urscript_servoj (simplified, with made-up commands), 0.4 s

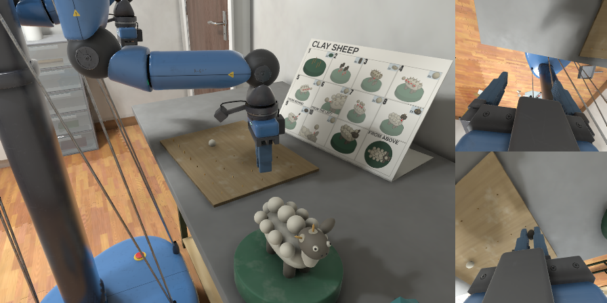R joints 20 -7 96 1 -86 -6, 382 -322 62, 5 0 -100, -25 -97 -1, 14. L joints 0 -40 142 0 -106 0, 177 216 201, -7 0 -100, 0 -100 0, 94. Torso joints 831. Base. Camera 59 -916 454, 32 82 -47, 92 -38 -4
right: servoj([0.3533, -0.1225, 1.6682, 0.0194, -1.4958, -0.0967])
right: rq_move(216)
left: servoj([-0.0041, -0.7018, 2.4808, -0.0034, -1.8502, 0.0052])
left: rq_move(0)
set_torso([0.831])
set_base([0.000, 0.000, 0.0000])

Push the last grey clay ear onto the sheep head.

right: servoj([0.7077, -0.1814, 1.8439, 0.1831, -1.4607, -0.4252])
right: rq_move(254)
left: servoj([-0.0040, -0.7001, 2.4801, -0.0034, -1.8514, 0.0050])
